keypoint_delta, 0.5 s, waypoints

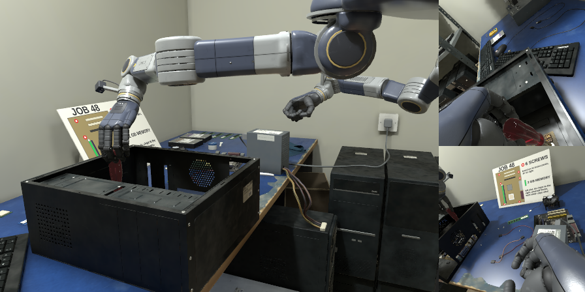R 271 197 1213, -27 56 -78, -92 9 39, 8, tips 18 30 106, 18 64 108, 7 43 74, -10 40 66, -21 40 59. L -266 226 844, 0 100 -2, 28 1 96, 23, tips 16 -28 125, 22 -67 126, 4 -64 125, -13 -59 121, -28 -61 109. Base. Camera 411, 0 24 97, 100 2 0

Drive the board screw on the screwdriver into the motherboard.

R500499499505500498496501501t500499500i500500500m500500500r500500499l499500499 L502501494510500472483500533t504471490i498522492m500506498r500500500l500500500 B500500500
